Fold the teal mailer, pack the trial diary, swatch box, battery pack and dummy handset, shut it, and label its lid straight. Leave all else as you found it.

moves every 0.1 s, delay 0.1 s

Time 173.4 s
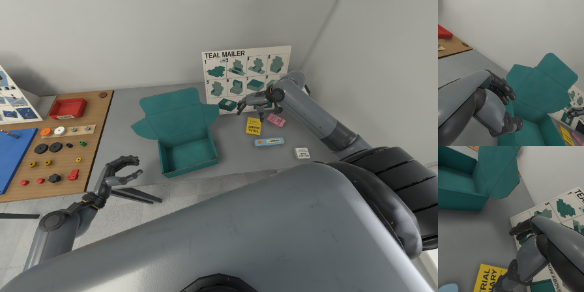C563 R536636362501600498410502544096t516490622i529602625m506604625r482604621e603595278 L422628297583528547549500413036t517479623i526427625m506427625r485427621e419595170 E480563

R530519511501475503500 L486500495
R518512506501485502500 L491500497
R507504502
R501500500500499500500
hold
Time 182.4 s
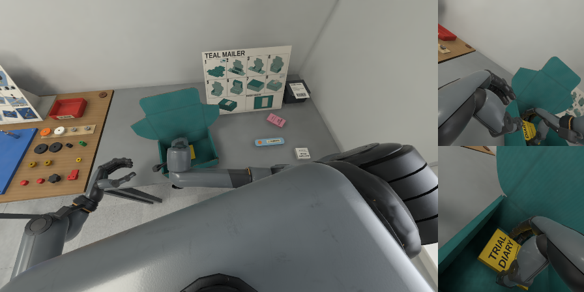C563 R454659323500600501471499596069t516506624i528592625m506592625r483591621e551620283 L418628295584528547549500413036t517479623i526427625m506427625r485427621e420595170 E480563

R500503500
hold
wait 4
R501499500
hold
hold
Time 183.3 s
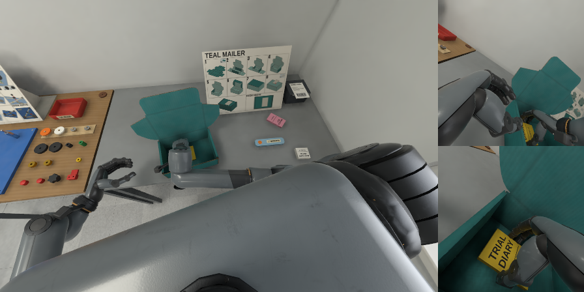C563 R454661323500600501471498596069t516506624i528592625m506592625r483591621e551620282 L418627295584528547549500413036t517479623i526427625m506427625r485427621e420595170 E480563

hold
Rt501507500i500497500m500497500r500499500
Rt499500500i500499500m500499500r500499500
Rt500499500i500501500m500501500r500501500
Rt500499500i500502500m500502500r500502500
Rt500499500i500503500m500503500r500503500
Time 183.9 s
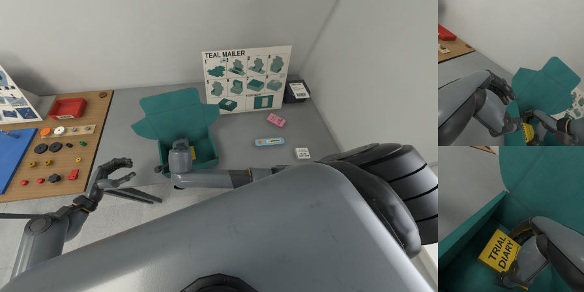C563 R454661323500600501471499596072t516504623i528593625m506593625r483592621e551620282 L418627295584528547549500413036t517479623i526427625m506427625r485427621e420595170 E480563

Rt500498500i500503500m500503500r500504500
Rt500491500i500504501m500506500r499506500
Ri500505500m500504500
Ri500502500
Rt501498500i500500499
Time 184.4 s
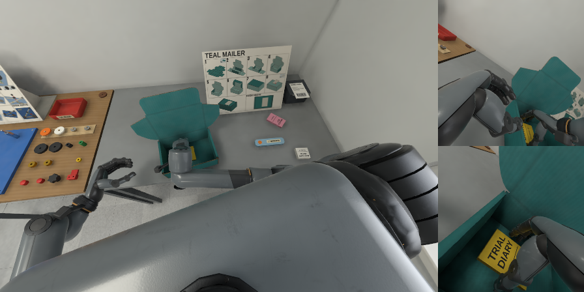C563 R454660323500600501471498596087t516495624i528599626m506599625r483599621e551620282 L418627295584528547549500413036t517479623i526427625m506427625r485427621e420595170 E480563

Ri500503499
hold
hold
R500478500t500502500i500500499m500498500r500498500
R500457500i500500499
R500447500i500501499e491497507
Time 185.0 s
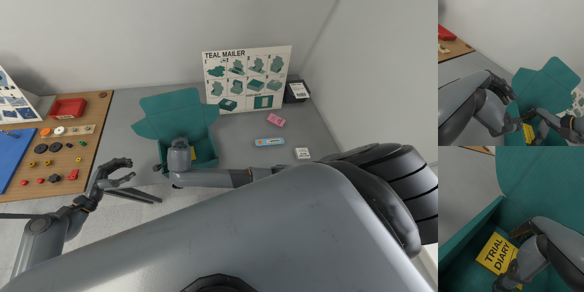C563 R454654323499600502471498596085t517495624i528595627m506598625r483598621e551620282 L418627295584528547549500413036t517479623i526427625m506427625r485427621e420595170 E480563

R504451502500501500500i500503498e491497508
R518463507500504500500i500504498e502499504
R533479512500506499500i501505498e516500499
R544491516500508499500t500505501i501506499m500499500e528499494 L501499500
R548498517500509500500t499500500i501507498m500500499e533498491
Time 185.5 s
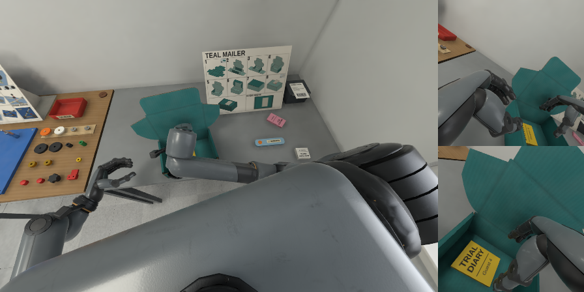C563 R464635327500600502477498597082t517496624i528594627m506597625r483597621e552619284 L418628295584528547549500413036t517479623i526427625m506427625r485427621e420595170 E480563

R549501517500509500500t500499500i500502498e534497490
R549502517500509499500m500501500e534496489
R548502517500509499500t500502501i500501500m500499501e532494488
R547502517500509500500t500500499i500499500m500500501e530493487
R548501518500509500500t500500499i500499500e529492487
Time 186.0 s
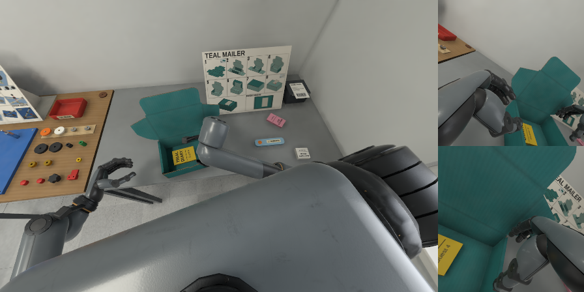C563 R491636336500600501494499600084t517497624i528599625m506597625r483597621e570617278 L418628295584528547549500413036t517479623i526427625m506427625r485427621e420595170 E480563

R548501518500509499500e527491487
R548502518500510499500t500499500e525490486
R547502518501510499500e523489486
R547503520501510499500e520490487
R547503522500511500500e517491489
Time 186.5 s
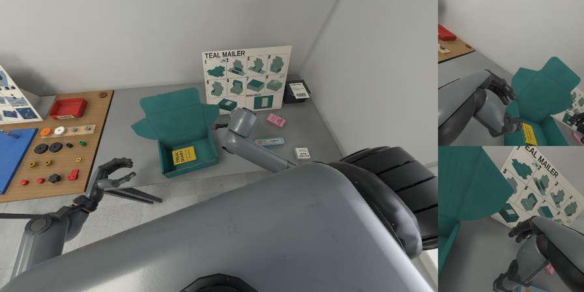C563 R517637346500600501512499599084t517497623i528597625m506597625r483597621e585612270 L418628295584528547549500413036t517479623i526427625m506427625r485427621e420595170 E480563

R547504523500511500500
R545504524500512499500
R544504524500512499500
R544505525501513499500
R545505525501513499500e506496502
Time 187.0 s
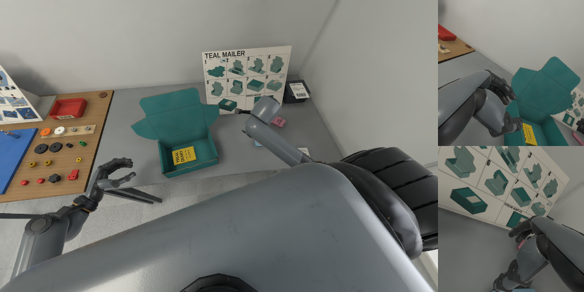C563 R542639358500600501533499594084t517497623i528597625m506597625r483597621e591609266 L418628295584528547549500413036t517479623i526427625m506427625r485427621e420595170 E480563

R544505525500512500500e505496506
R544504526500512500500e503497507
R544504525501513499500e501498509
R544504525501513499500e501498511
R541504524501512500500e500498512
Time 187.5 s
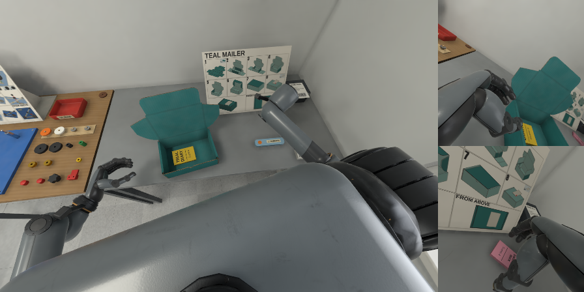C563 R566642372501600501554499584084t517497623i528597625m506597625r483597621e593607269 L418627295583528547549500413036t517479623i526427625m506427625r485427621e420595170 E480563

R525503514500507500500
R509501505
R500499500501500499500
R499499499
hold
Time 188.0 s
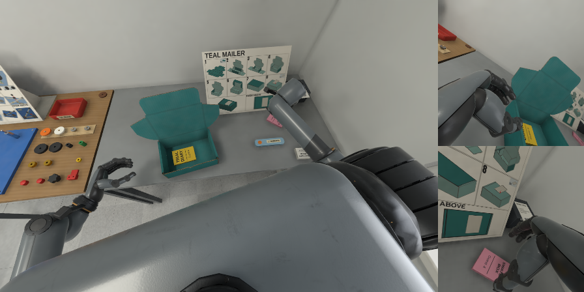C563 R575642377501600501561499579084t517497623i528597625m506597625r483597621e593606273 L418627295584528547549500413036t517479623i526427625m506427625r485427621e420595170 E480563

hold
hold
hold
R499501500
hold
hold
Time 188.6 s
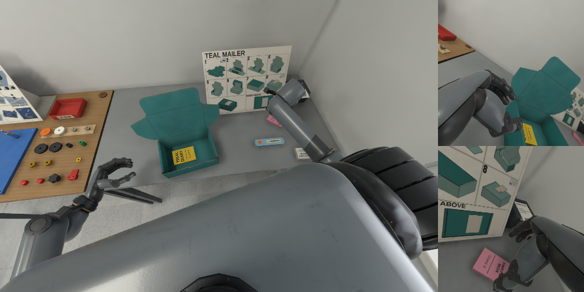C563 R575643377501600501561498579084t517497623i528597625m506597625r483597621e593606273 L418627295584528547549500413036t517479623i526427625m506427625r485427621e420595170 E480563

hold
R500516500500499500500
R500532500500498500500
R500536499
R500531500500499500500
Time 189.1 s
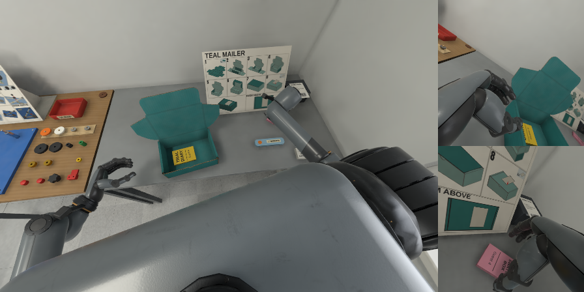C563 R575651377501600501560499580084t517497623i528597625m506597625r483597621e592607272 L418627295583528547549500413036t517479623i526427625m506427625r485427621e420595170 E480563

R500525500
R500519500
R500510500
hold
hold
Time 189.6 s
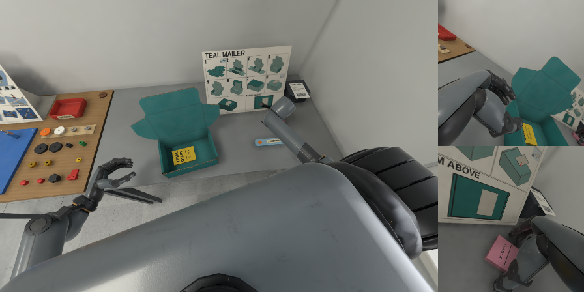C563 R575662377501600501559499580084t517497623i528597625m506597625r483597621e589609271 L418627295584528547549500413036t517479623i526427625m506427625r485427621e420595170 E480563

R500500500
Rt500503500i500498500m500498500r500498500
Rt500509500i499493500m500493500r501492500
Rt500512500i499489500m500489500r501489500
Rt500512500i499490500m500489500r501489500
Rt500511500i499490500m500488500r501489500
Rt500504500i499491500m500495500r500495500
Rt500503500i500496500m500495500r500495500
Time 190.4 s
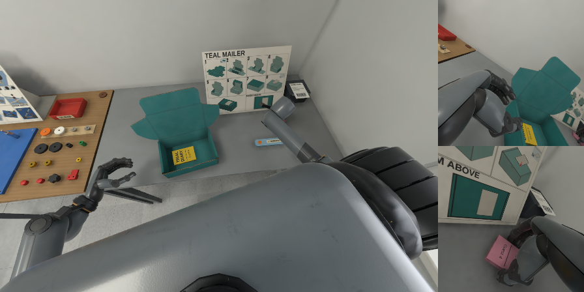C563 R575662377501600501559499580055t517511624i527584625m506583625r484583621e589609271 L418627295584528547549500413036t517479623i526427625m506427625r485427621e420595170 E480563

Rt500501500i500500499m500499499r500495500
Rt501506499i500498499m500498499
Rt501512499i500495499m500497499r500498499
Rt500514499i500494500
Rt500514499i499493500m500495500
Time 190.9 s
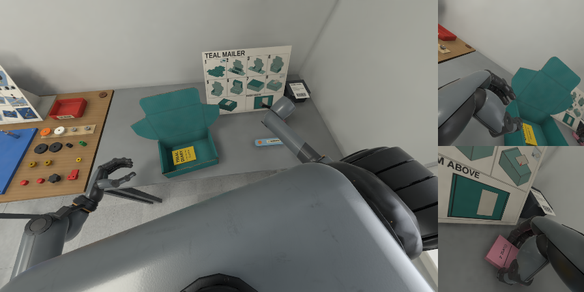C563 R575662377501600501559499580051t517512623i527580624m506580625r485579621e589609271 L418627295584528547549500413036t517479623i526427625m506427625r485427621e420595170 E480563

hold
Ri499492499m500494499
hold
R500499500
R500493500
R500486499e506496501
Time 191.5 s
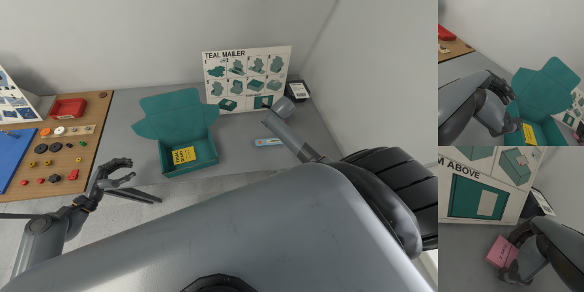C563 R575661377501600501559499580050t517513624i527580625m506580625r485579621e589609270 L418627295584528547549500413036t517479623i526427625m506427625r485427621e420595170 E480563

R498479496e507495499
R496474494e506496497
R494471492e505497497
R494472491
R496482494
